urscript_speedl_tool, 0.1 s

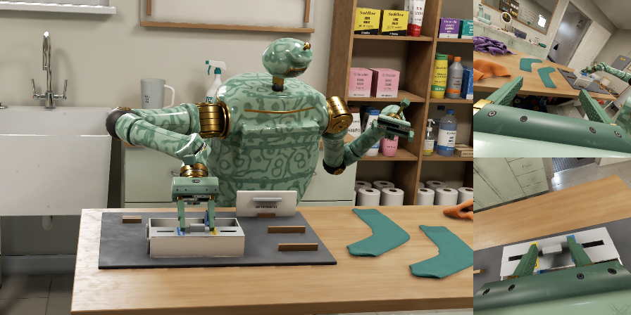R -63 571 1515, 12 69 -72, -99 0 -17, 58. L 541 473 2198, -21 7 -97, -96 -19 20, 110. Base. Camera 652, 1 26 97, 100 -5 0

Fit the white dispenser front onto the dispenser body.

speedl(in_tool([0.067, -0.005, -0.076, 0.00, 0.00, 0.00]), a=5) # right
rq_move(121) # right
speedl(in_tool([0.000, 0.000, 0.000, 0.00, 0.00, 0.00]), a=5) # left
rq_move(0) # left
set_base([0.000, 0.000, 0.00])
